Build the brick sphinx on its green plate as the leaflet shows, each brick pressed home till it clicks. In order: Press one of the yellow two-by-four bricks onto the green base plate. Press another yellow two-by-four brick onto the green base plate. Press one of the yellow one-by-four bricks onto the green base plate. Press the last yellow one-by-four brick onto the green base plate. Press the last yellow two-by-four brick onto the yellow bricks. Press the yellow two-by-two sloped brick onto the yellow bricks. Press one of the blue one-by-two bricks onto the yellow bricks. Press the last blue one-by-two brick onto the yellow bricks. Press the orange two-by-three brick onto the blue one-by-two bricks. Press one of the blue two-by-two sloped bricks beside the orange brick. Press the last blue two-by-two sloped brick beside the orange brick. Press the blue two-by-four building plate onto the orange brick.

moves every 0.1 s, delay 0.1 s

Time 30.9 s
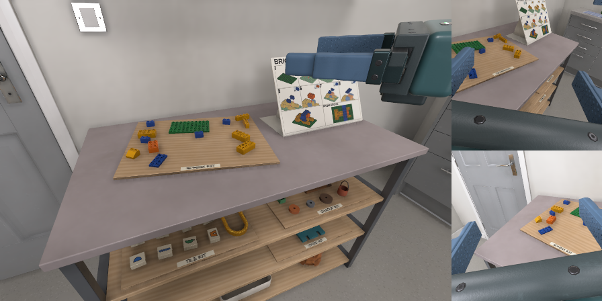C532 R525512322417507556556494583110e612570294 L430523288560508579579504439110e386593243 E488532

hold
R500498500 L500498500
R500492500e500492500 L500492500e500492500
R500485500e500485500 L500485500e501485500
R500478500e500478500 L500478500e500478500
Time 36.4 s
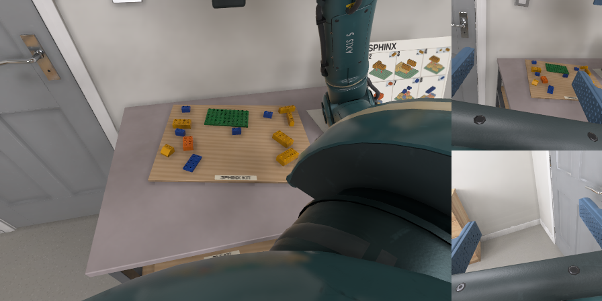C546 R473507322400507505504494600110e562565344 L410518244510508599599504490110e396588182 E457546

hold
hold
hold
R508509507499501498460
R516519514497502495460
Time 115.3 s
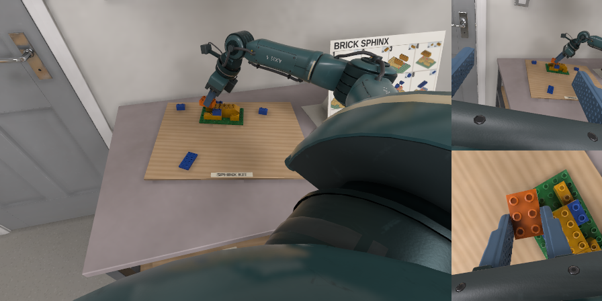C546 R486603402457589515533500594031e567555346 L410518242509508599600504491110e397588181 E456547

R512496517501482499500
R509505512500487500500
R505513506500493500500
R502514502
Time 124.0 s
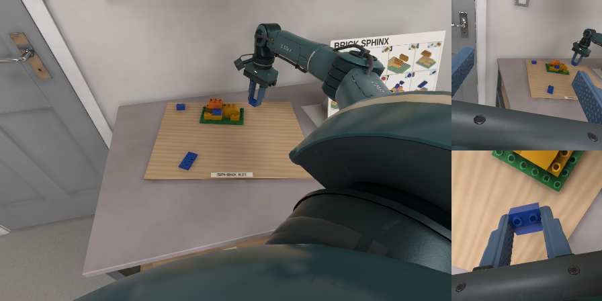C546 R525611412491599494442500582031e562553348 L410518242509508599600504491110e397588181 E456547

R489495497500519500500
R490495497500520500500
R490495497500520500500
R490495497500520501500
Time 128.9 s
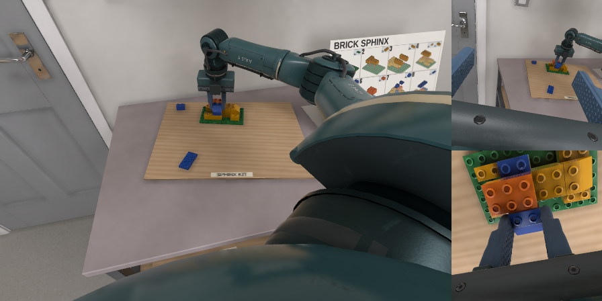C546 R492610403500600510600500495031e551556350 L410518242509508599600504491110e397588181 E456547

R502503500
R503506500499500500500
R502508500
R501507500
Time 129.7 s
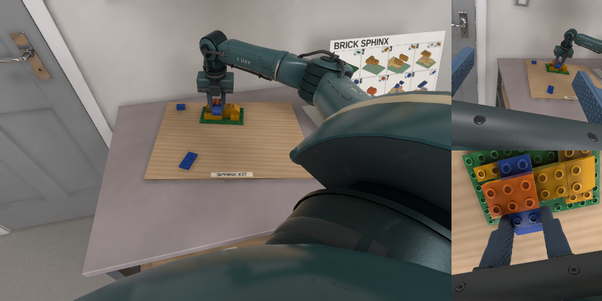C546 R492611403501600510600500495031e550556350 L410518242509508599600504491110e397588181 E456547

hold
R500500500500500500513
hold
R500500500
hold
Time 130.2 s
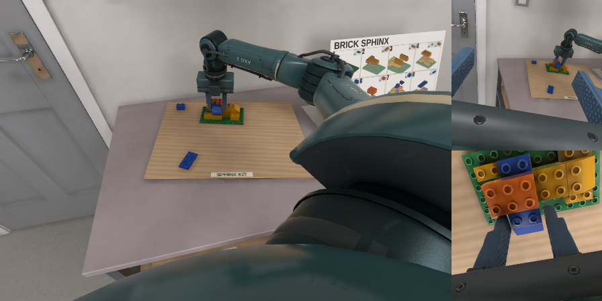C546 R492611402501600510600500495043e550556350 L410518242509508599600504491110e397588181 E456547

R500498500
R500490500
R499480501
R491473505503499500500
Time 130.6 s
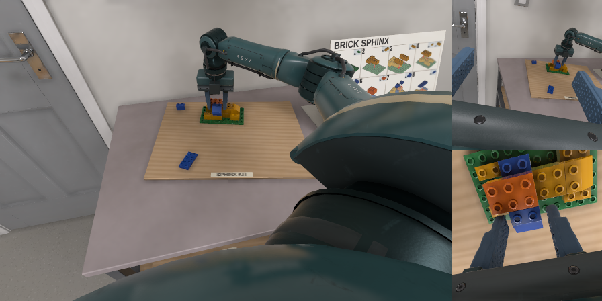C546 R492607403500600510600500495044e550555350 L410518242509508599600504491110e397588181 E456547

R481474510507498500508
R470486517512497500500
R462501522516497499500
R458509524517497499500
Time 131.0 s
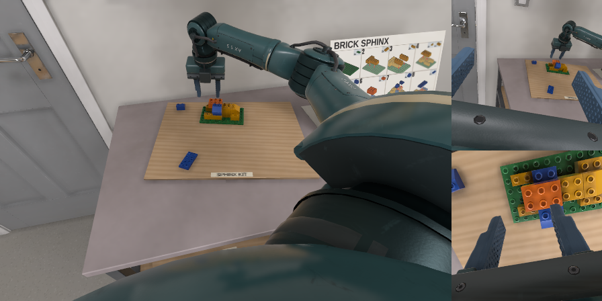C546 R483601408500598522600500498052e545553351 L410518242509508599600504491110e397588181 E456547

R457510525517496500500
R458510525518496500500
R459510524518496500500
R464513520515497501500
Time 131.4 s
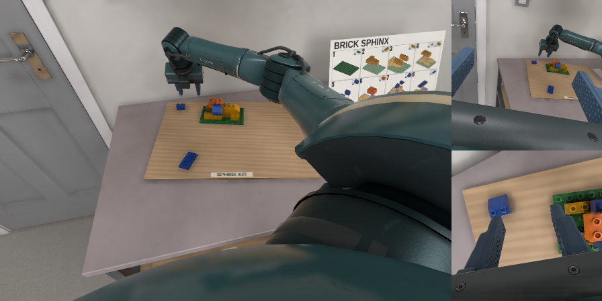C546 R466605418499589545600500503052e530555350 L410518242509508599600504491110e397588181 E456547

R472517516512498501500
R484520509
R494519503503499500500
R499512501
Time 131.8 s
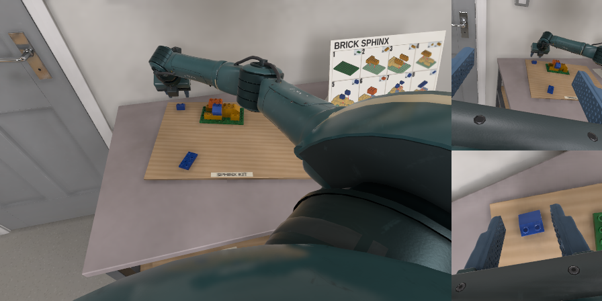C546 R456613423497582556600500506052e517559347 L410518242509508599600504491110e397588181 E456547

hold
hold
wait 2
R501500500
hold
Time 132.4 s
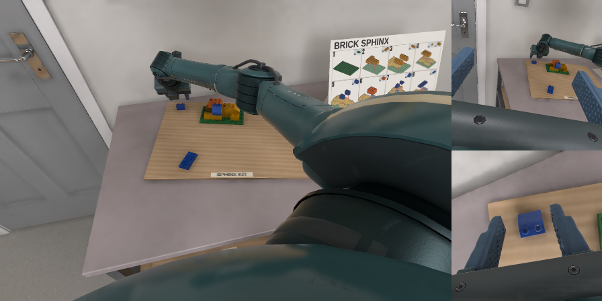C546 R456614423497582557600500506052e517559347 L410518242509508599600504491110e397588181 E456547

R501501500
hold
hold
hold
R499506500500499500500
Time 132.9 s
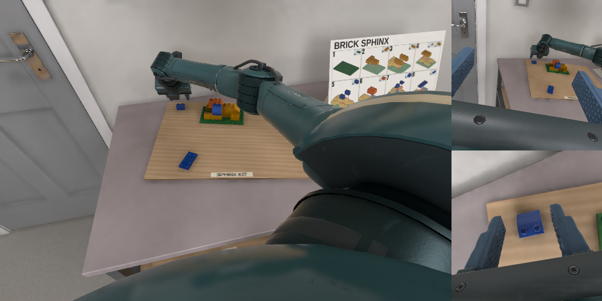C546 R456614423497582557600500506052e517559347 L410518242509508599600504491110e397588181 E456547

R499512500501498500500
R500516500
R500514500
R500510500
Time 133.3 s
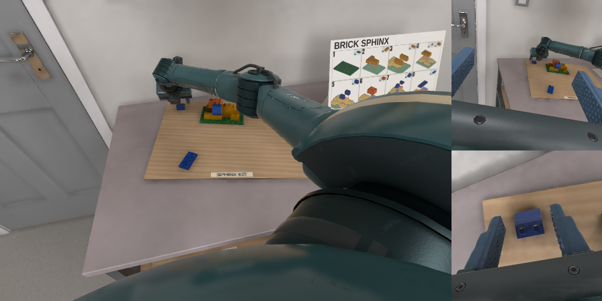C546 R456619423496582557600500508052e517561346 L410518242509508599600504491110e397588181 E456547

R499506500
R500502500
hold
R500500500500500500470
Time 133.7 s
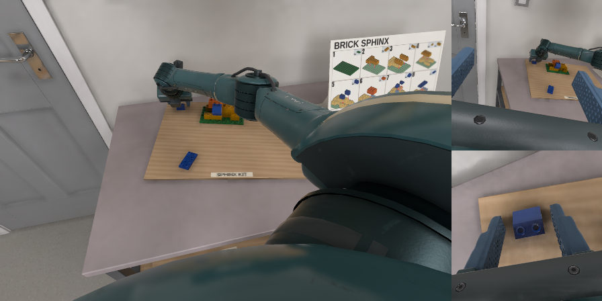C546 R456621423496582557600500508052e516562346 L410518242509508599600504491110e397588181 E456547

hold
hold
hold
hold
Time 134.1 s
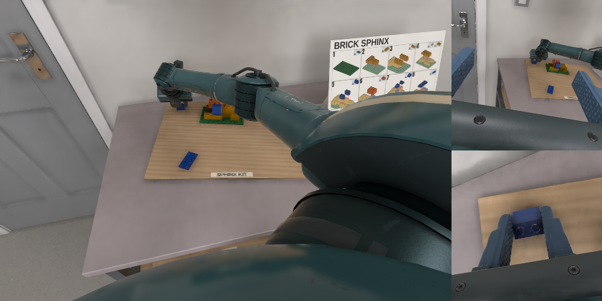C546 R456621423496582557600500508031e516562345 L410518242509508599600504491110e397588181 E456547

hold
R500498500
R502490500
R505480499
R517474498500502501500
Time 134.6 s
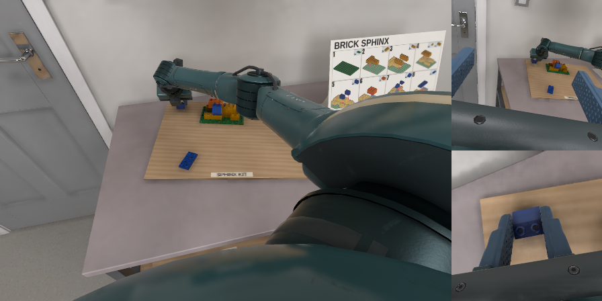C546 R457617423495582558600500508031e519561347 L410518242509508599600504491110e397588181 E456547

R530474496500503500500
R541475495499505500500
R544477494499505500500
R546479494500505500500
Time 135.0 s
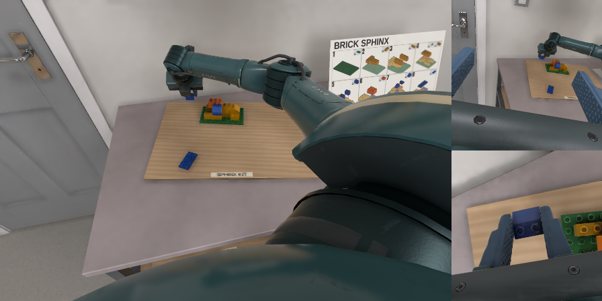C546 R471606421498582558600500502031e536557350 L410518242509508599600504491110e397588181 E456547

R546480494500505500500
R545482494499505500500
R540485495499504500500
R527498497499503500500e522493497
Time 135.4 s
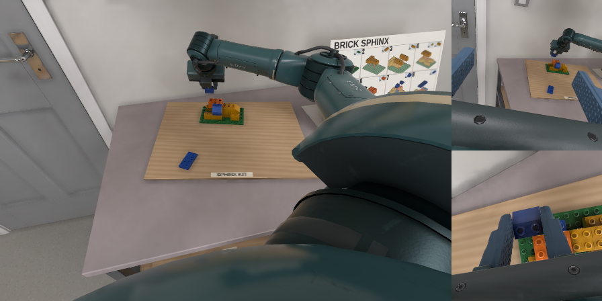C546 R488599419502582558600501497031e550554350 L410518242509508599599504491110e397588181 E456547

R514509499
R504511499500501499500
R501508499
R500504500
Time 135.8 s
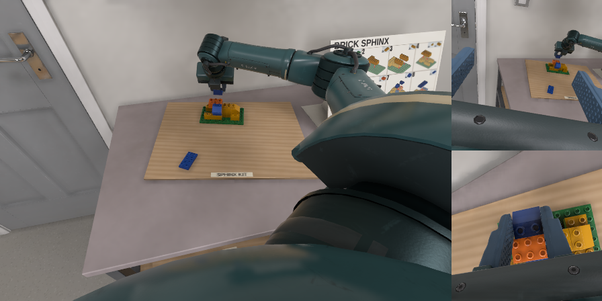C546 R493601418503582557600500494031e556553349 L410518242509508599600504491110e397588181 E456547

hold
R500501500
hold
hold
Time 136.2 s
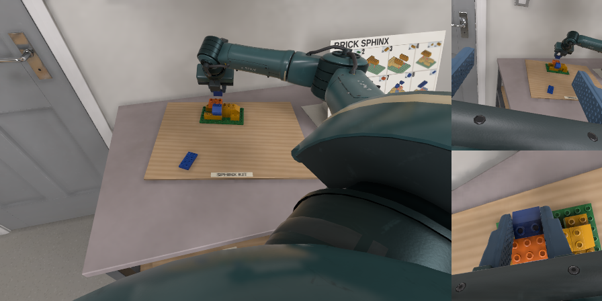C546 R493602418503582557600500494031e556553349 L410518242509508599600504491110e397588181 E456547

hold
R501503502
R501507503500501500500
R500510502
R499511500
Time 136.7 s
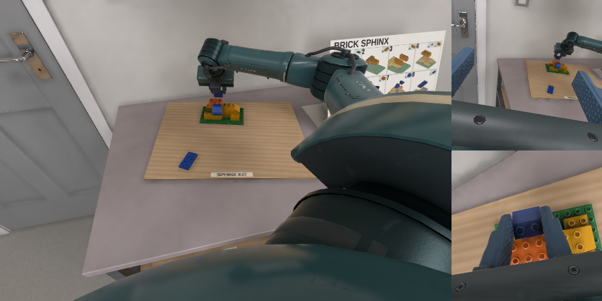C546 R493604419504582557600500493031e556554349 L410518242509508599600504491110e397588181 E456547

R500510499
R500508499
R499506499
R498505499
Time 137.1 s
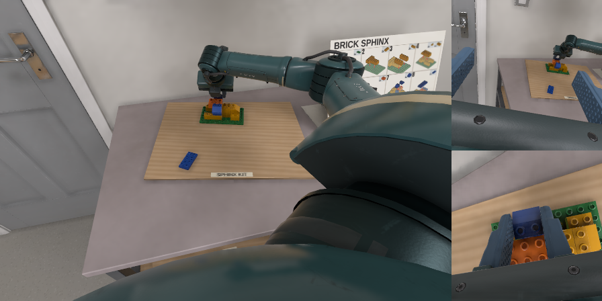C546 R493608419504582557600500493031e555555349 L410518242509508599600504491110e397588181 E456547

R501504499
R504502500
R502503500
R499505500
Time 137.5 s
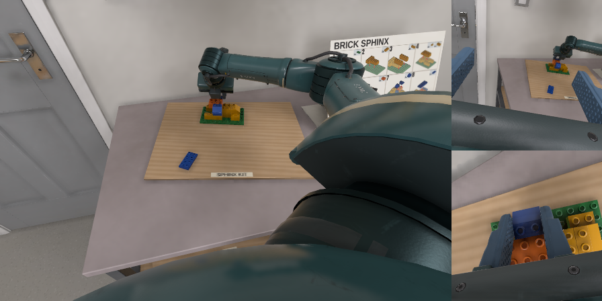C546 R494609419504582557600500493031e556556349 L410518242509508599600504491110e397588181 E456547

R498506499499500500500
R500509499498500500500
R500508499
R500507499
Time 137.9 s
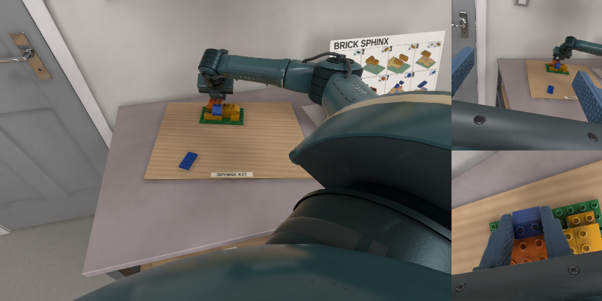C546 R493610419504582557600500493031e555556349 L410518242509508599600504491110e397588181 E456547

R500504500500500500500
R500502500
hold
R500501500
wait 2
R500501500500500501513
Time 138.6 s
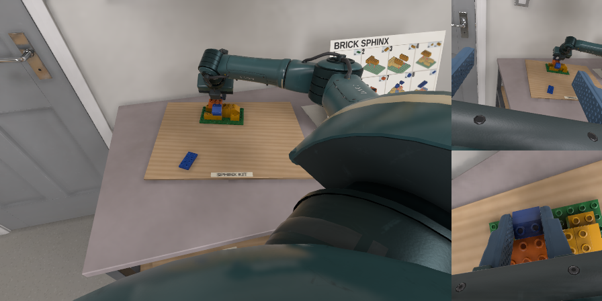C546 R493610419504582557600500493031e555556349 L410518242509508599600504491110e397588181 E456547

hold
hold
hold
R500494501
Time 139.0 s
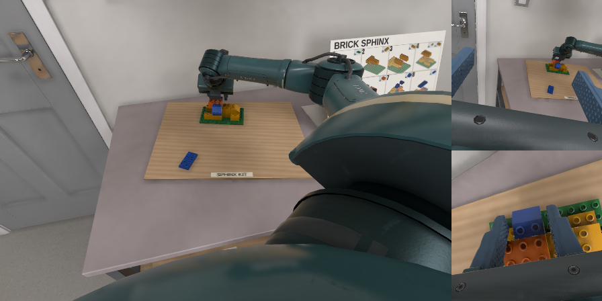C546 R493610419503582557600501493044e555556349 L410518242509508599600504491110e397588181 E456547

R500482501
R498475495500497499500
R494477485499491499500
R490486476498486500540
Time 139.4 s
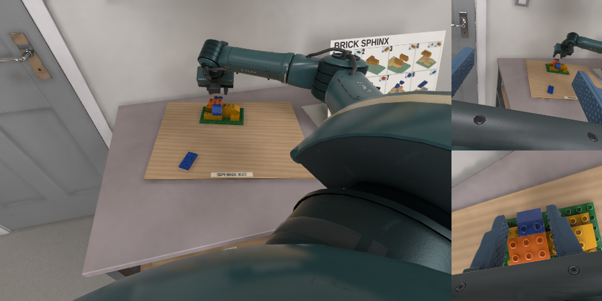C546 R493603417502582557600500496044e556554349 L410518242509508599600504491110e397588181 E456547

R489495471498483500500
R488502469498481500500
R487505469498481500500
R487505469498482500500
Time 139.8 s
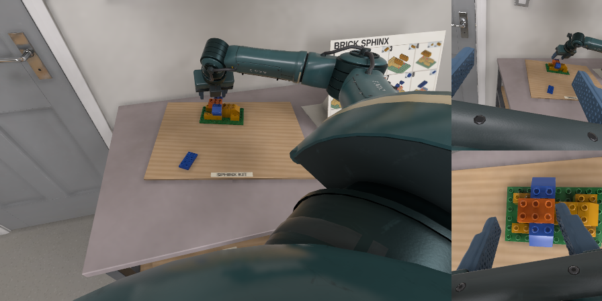C546 R488601405488583554598500521067e563552347 L410518242509508599600504491110e397588181 E456547

R488504468498482499500
R488504468498481499500
R488504468498481499500
R488504468498482499500
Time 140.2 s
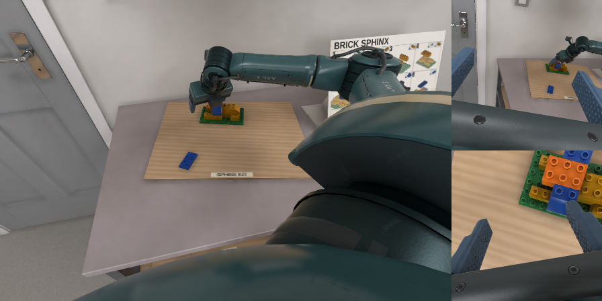C546 R482603390474585546587500550084e569552345 L410518242509508599600504491110e397588181 E456547

R489504468498482499500
R489505468498481499500e506496498
R488505468498481499500
R489504468498482498500
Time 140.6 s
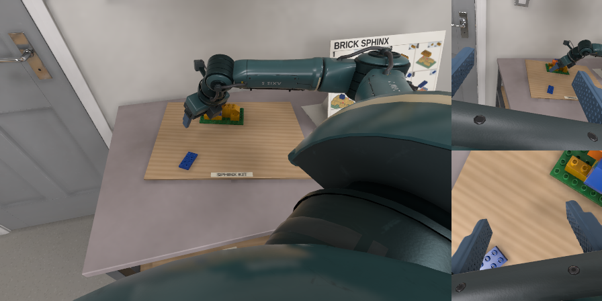C546 R478605376464587535570500571084e571551345 L410518242509508599600504491110e397588181 E456547

R489504467498482498500
R489504467499481498500
R489504468499481499500
R490506469498483499500
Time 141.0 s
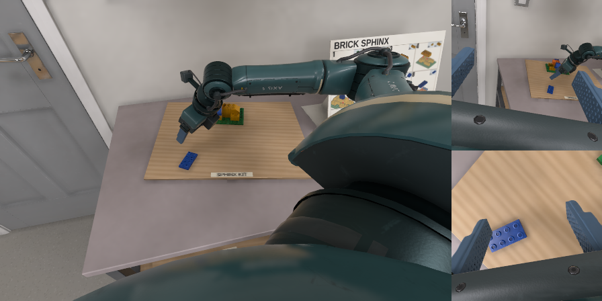C546 R474606364459588525552500586084e571551345 L410518242509508599600504491110e397588181 E456547

R492510472499485498500
R494515479499488498500
R496518491
R499516498
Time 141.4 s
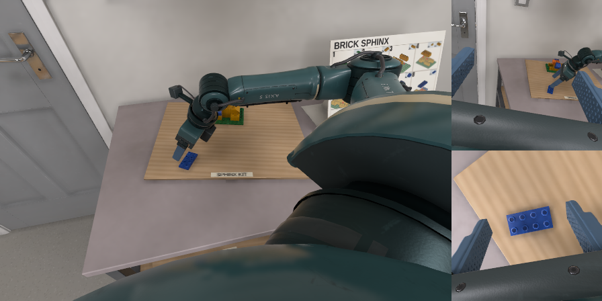C546 R471611354457589515534500594084e569553345 L410518242509508599600504491110e397588181 E456547

hold
hold
hold
hold
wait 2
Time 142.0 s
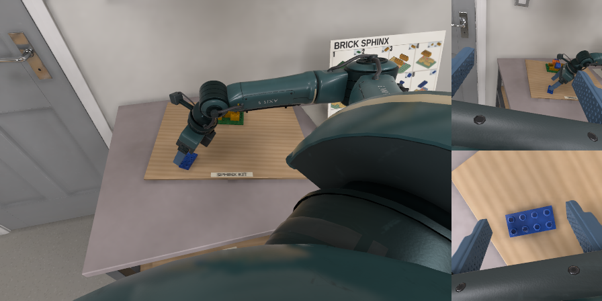C546 R471614354457589515534500594084e569555345 L410518242509508599600504491110e397588181 E456547

R499500501
hold
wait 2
R501510498
R501519498501499501500
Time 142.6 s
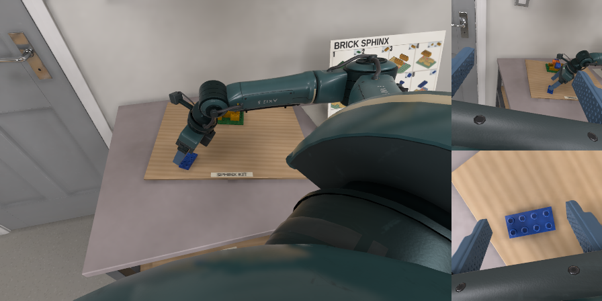C546 R471614354457589515534500594084e569555345 L410518242509508599600504491110e397588181 E456547

R501521498
R500516500
R500510500
R500506500
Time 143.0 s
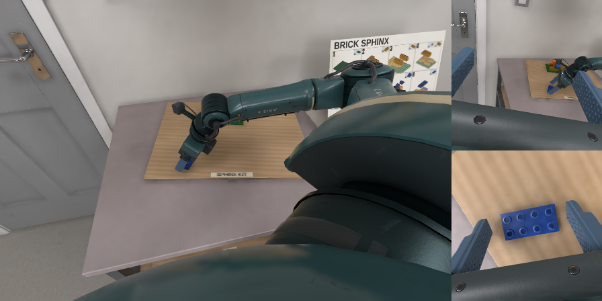C546 R471621353456589515533500594084e568557345 L410518242509508599600504491110e397588181 E456547

hold
hold
hold
R500500500500500499470
hold
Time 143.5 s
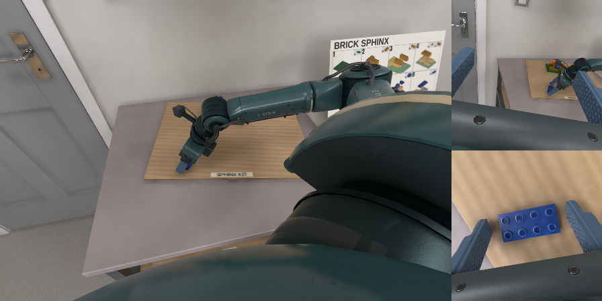C546 R471623353456589515533500594084e568558345 L410518242509508599600504491110e397588181 E456547

hold
hold
hold
hold
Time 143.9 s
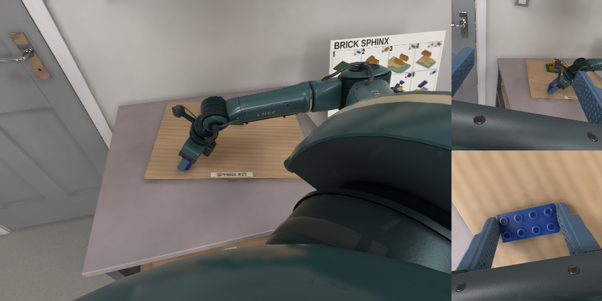C546 R471623353457589515533500594063e568558345 L410518242509508599600504491110e397588181 E456547

R500494501
R501484502e503490501
R505476512500499501500
R510475526500496500500
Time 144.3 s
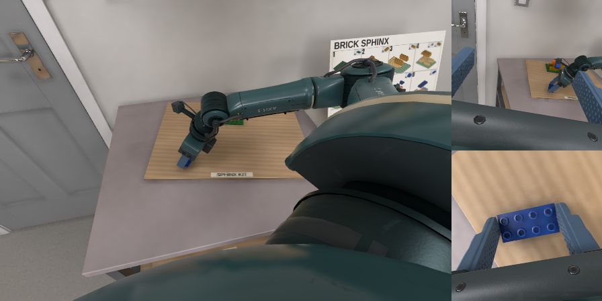C546 R471619354457589515533500594063e568556345 L410518242509508599600504491110e397588181 E456547

R514477538500494500500
R516480544500494500500
R517482546500494500500
R517482546500493500500
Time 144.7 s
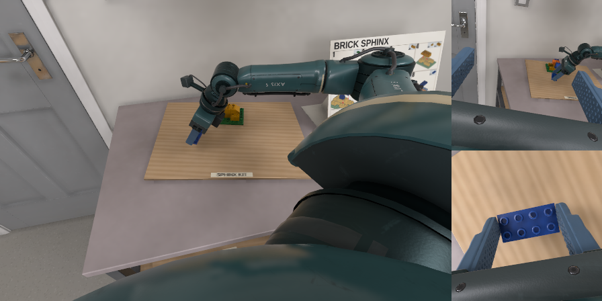C546 R478609373456589511524500597063e573550344 L410518242509508599600504491110e397588181 E456547

R517482546501493500500
R517483545501493500500
R517483545501493500500
R517483546500493500500
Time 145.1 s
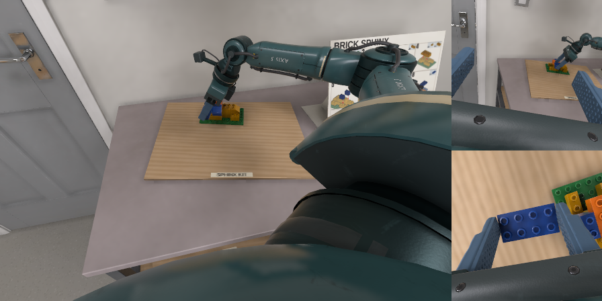C546 R484602389455589507516500599063e572550344 L410518242509508599600504491110e397588181 E456547

R516486543500494499500
R515492540501494499500
R512502530501496500500
R506513516
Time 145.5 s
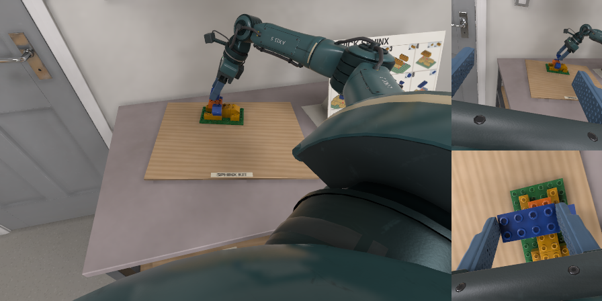C546 R490597407454589503506500600063e565550347 L410518242509508599600504491110e397588181 E456547

R502516505
R500512500
R500506500
hold
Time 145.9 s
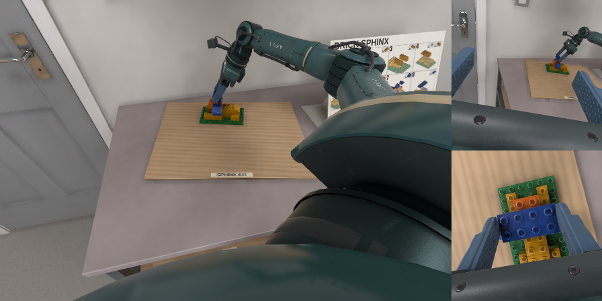C546 R491603409454589503506500600063e562552348 L410518242509508599600504491110e397588181 E456547

R500501500500499500500
hold
hold
hold
R501504500499501499500
